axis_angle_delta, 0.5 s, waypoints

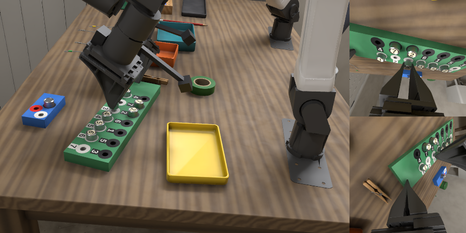R 415 173 30, 22 59 -78, 30 72 63, 0. L 429 301 42, 49 -5 -87, 10 99 0, 18. Camera 245 871 407, 10 -83 -55, -98 -17 8

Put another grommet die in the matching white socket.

right position: 0.0 0.0 0.0; rotation: 0.23 -0.02 -0.97 0.2
left position: 0.0 0.0 -0.8; rotation: -0.50 -0.84 -0.20 0.5; gripper: 1.3
